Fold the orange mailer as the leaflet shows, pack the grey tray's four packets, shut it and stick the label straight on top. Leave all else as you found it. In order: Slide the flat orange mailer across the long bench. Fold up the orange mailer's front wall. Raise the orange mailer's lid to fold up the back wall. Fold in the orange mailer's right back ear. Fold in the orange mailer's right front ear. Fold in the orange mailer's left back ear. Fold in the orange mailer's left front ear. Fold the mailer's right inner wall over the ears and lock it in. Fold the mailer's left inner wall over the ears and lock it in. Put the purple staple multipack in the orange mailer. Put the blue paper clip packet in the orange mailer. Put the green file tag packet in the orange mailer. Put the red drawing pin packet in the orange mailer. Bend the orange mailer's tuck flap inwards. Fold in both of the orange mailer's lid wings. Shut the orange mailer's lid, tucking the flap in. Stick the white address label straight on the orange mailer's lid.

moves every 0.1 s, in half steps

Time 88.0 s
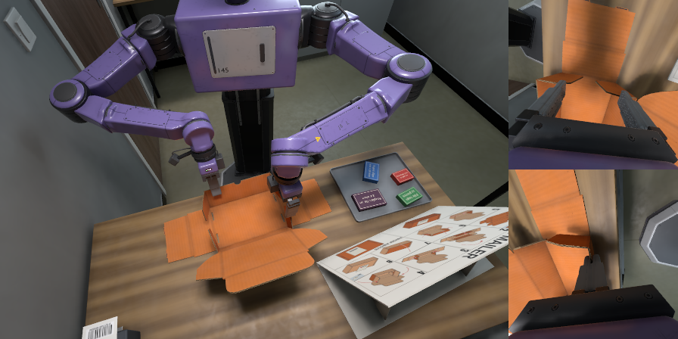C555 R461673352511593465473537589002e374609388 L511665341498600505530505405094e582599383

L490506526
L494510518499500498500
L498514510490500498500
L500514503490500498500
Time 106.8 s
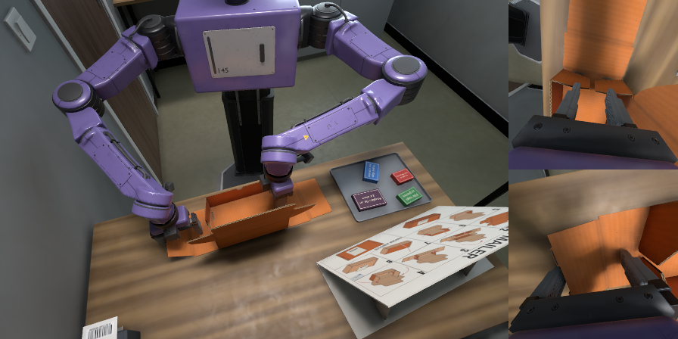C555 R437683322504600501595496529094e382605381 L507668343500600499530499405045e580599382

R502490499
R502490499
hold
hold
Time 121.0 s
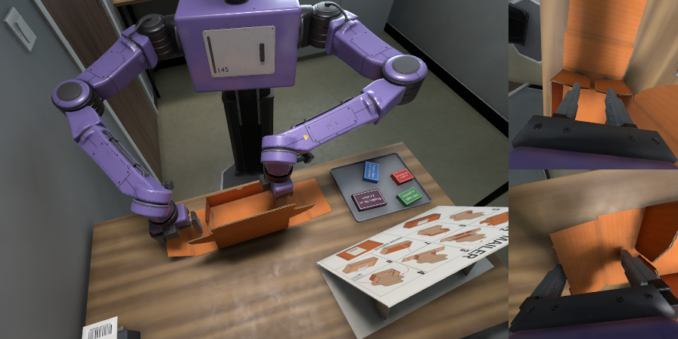C555 R437681322504600501595496530094e381605382 L507668343500600499530499405045e580599382

R492514496
R488512495
R491512495
R500512497
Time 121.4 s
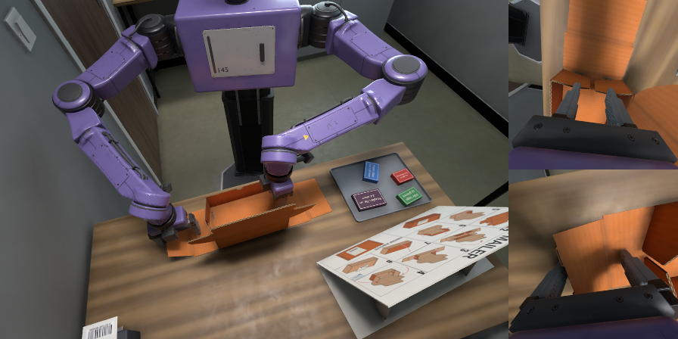C555 R435683321504600501595496530094e381606382 L507668343500600499530499405045e580599382

R507508499
R514504501502500499500
R514500501504500486500
R511492501510500474500
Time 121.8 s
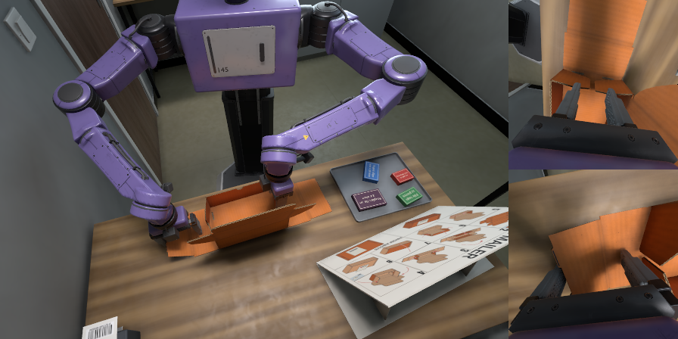C555 R436683321507600502595493529094e381606382 L507668343500600499530499405046e580599382

R507486499512500464500
R504482499514500457500e478520518
R504482499513500456500e477520522
R500480497513500456500e483524517
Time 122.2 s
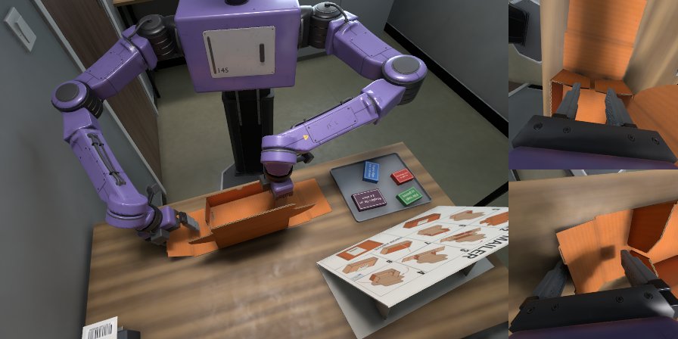C555 R437679322532594510590467528094e377608385 L507668343500600499530499405045e580599382

R500480497513500456500
R497478497513500456500
R496478495513500456500
R493480495514500457500
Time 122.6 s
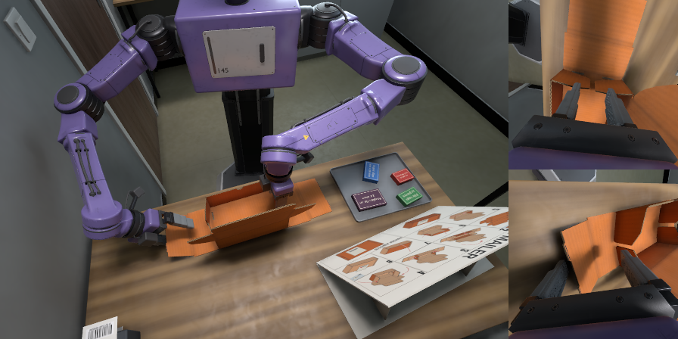C555 R436675321556581517577442524094e375612388 L507668343500600499530499405045e580599382

R495482494514500457500
R495482497512500461500
R496474498508500472500
R498464501
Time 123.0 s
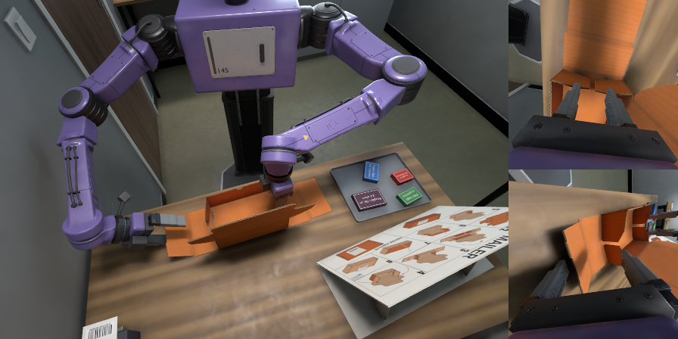C555 R435671321572566522563425520094e376615388 L507668343500600499530499405045e580599382

R511448504e486486509
R528434508e484480508
R549426512e487478506
R565426516
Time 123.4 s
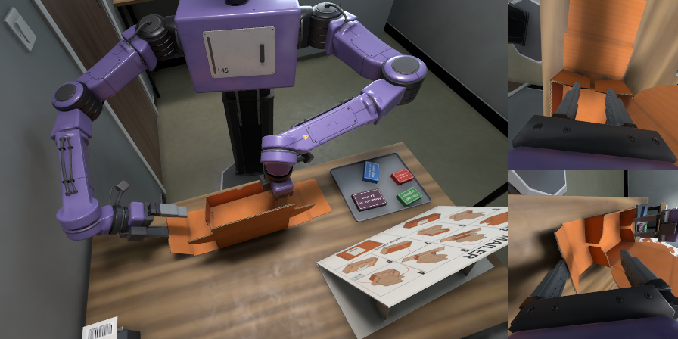C555 R440659323572566522563425520094e374612389 L507668343500600499530499405045e580600382

R582436520
R589450523
R586470522
R572484518e511500491
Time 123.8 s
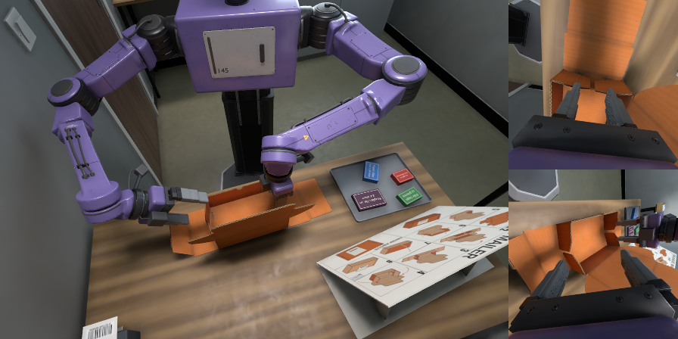C555 R454651327572566522563425519094e374608388 L507668343500600499530500405045e580600382

R546496511
hold
hold
hold
hold
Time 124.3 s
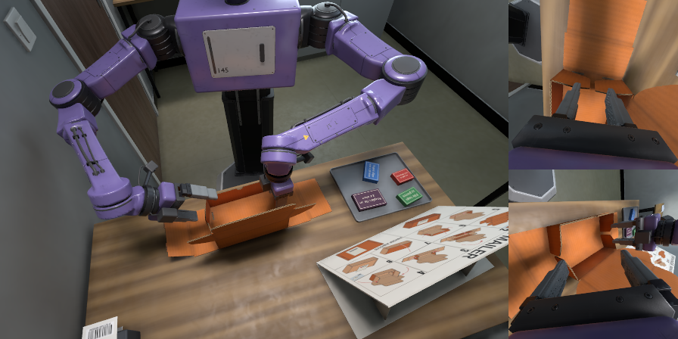C555 R460650329572566523563425519094e375608387 L507668343500600499530499405045e580599382

hold
R478514489496500514500
R455528483493500529500
R437538477489500540500
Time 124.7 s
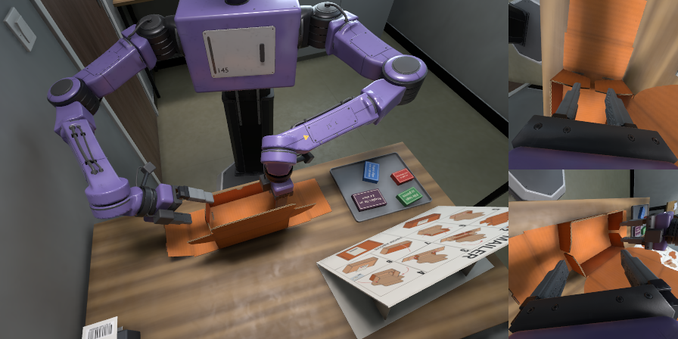C555 R455653327565573520570432522094e375607387 L507668343500600499530499405045e580599382

R436540476488500541500
R436540476488500541500e500484497
R437540477488500541500e502488496
R437542477488500541500e502494499
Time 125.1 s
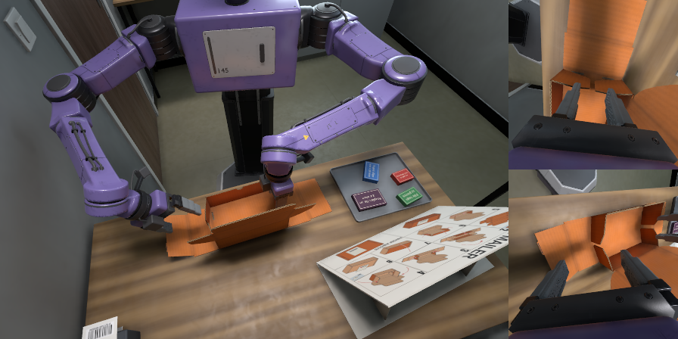C555 R443660323544589514585454526094e375604386 L507668343500600499530499405045e580599382

R441544479488500541500
R449552482488500541500
R463562487489500543500
R478572489488500541500
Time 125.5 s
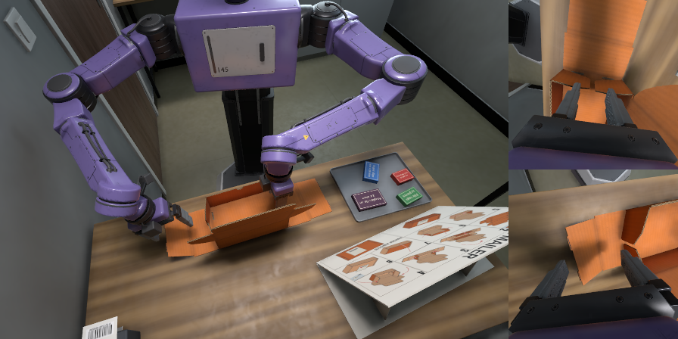C555 R434670321519598506594480529094e376603385 L507668343500600499530499405045e580599382

R492572494488500539500
R497552497492500528500
hold
hold
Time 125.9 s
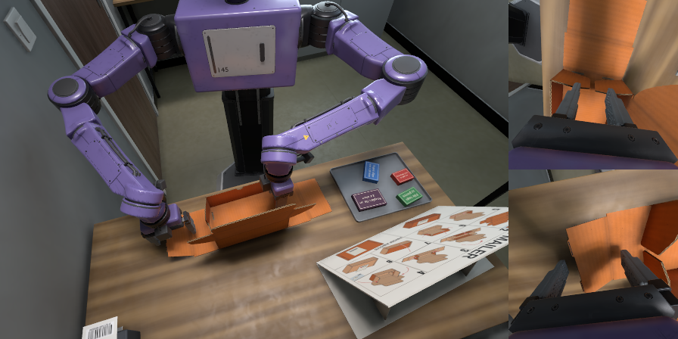C555 R433678320504600502595496530094e380603383 L507668343500600499530499405045e580599382

hold
R490498498504500483471e482512515 L503512500
R482494497509502470500e472520523 L503506500
R479492497512502459500
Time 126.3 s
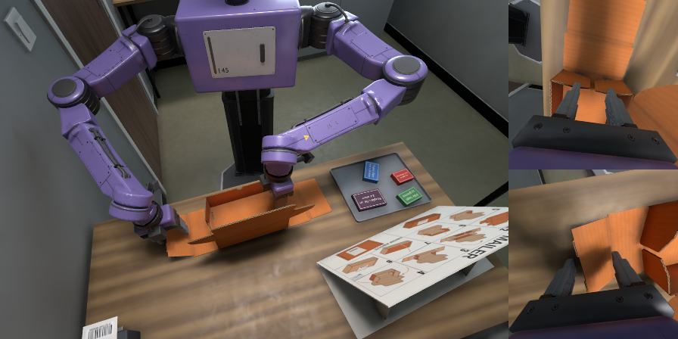C555 R431677320515599505594484529065e377605385 L507668343500600500530500405046e580599382

R487490497512500459500 L501506502
R496490498512500459500
R499492498511500460500
R499494498507500471500
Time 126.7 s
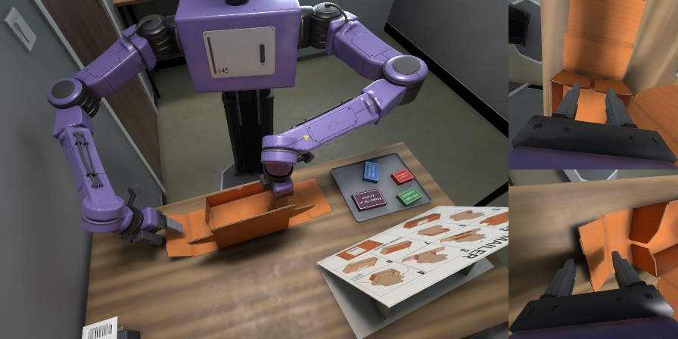C555 R430675320540591512587459526065e374608388 L507668343500600500530500405046e580599382

R499498498
hold
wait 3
R500502500
R500502503
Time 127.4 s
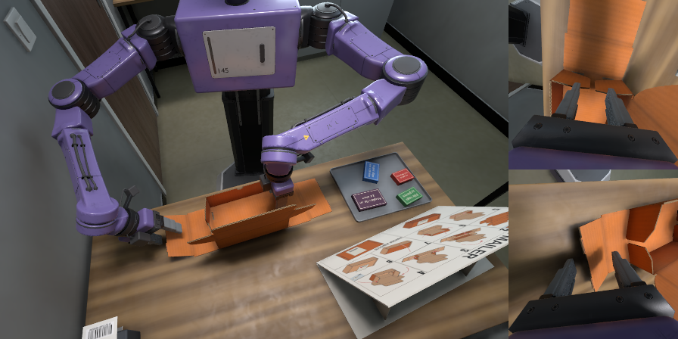C555 R430675320543589513586455526065e374609388 L507668343500600500530500405046e580599382

hold
hold
hold
R502498499506500485500 L501504502500500500526
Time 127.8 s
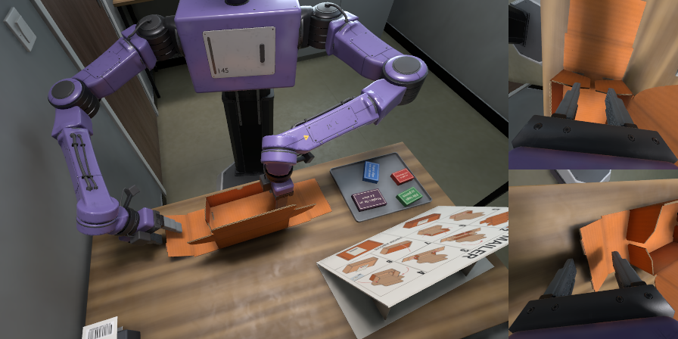C555 R430675320543589513585455526065e374609388 L507668343500600500530500405046e580599382

R503494500510500471500 L501502502
R506492501512500461500
R508492501512500459500e507532502
R515492503511500460500
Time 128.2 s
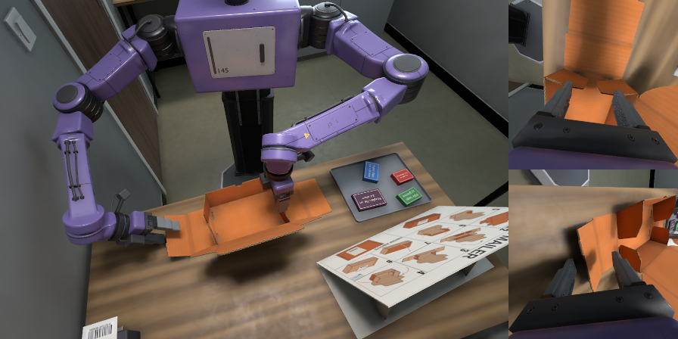C555 R431674321562576519572435522065e374612388 L507666343500600499530499405072e580598382

R518492503511500463500
R514494501506500476500
hold
R503500500
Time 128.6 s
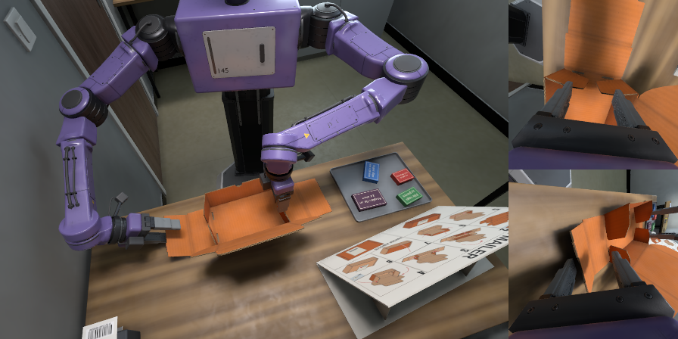C555 R433673321572566522563425519065e376616388 L507666343500600499530499405072e580599382

hold
hold
R511494504
R522484508
R530464509
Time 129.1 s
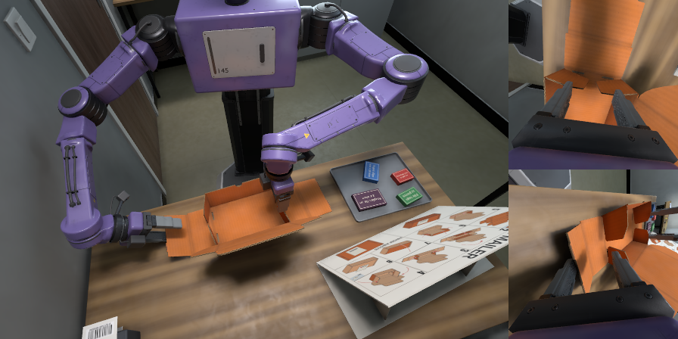C555 R435671322572566522563425519065e375615389 L507666343500600499530499405072e580599382

R533448509
R542438510502500499500
R553440513
R562446516e497488500
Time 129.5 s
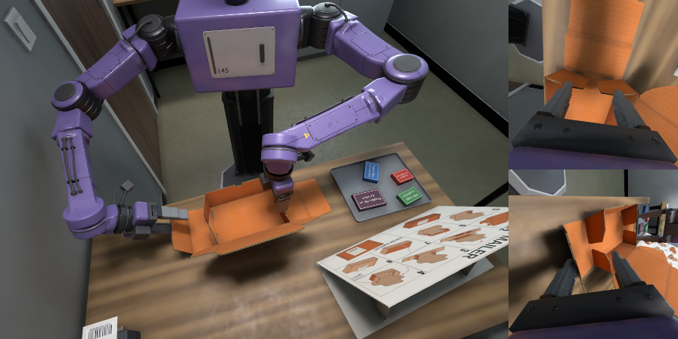C555 R442661324572566522563425519065e373611389 L507666343500600499530499405072e580599382

R569456518e502490496
R572464518e506494492
R571474519e508494491
R565484519e508500494
